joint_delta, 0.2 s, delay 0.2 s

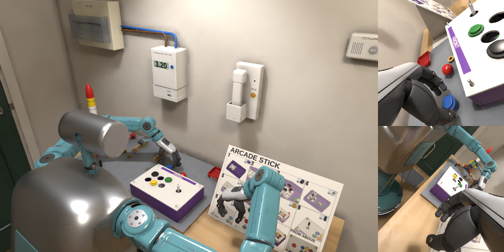R joints 124 93 -86 108 131 -96 -61, 381 -391 144, 0 0 -100, 6 100 0, 38, tips 16 20 124, 24 73 125, 7 73 125. L joints 113 32 -95 90 107 -53 -20, 583 58 56, 0 0 -100, -30 95 0, 39, tips 15 -20 124, 24 -74 125, 6 -74 125. Torso joints 151. Base. Camera -244 -684 842, 71 53 -46, 59 -81 -1

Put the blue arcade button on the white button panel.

R500500500500500500500499t500500500i500500500m500500500 L482499496499487513496501t500500500i500500500m500500500
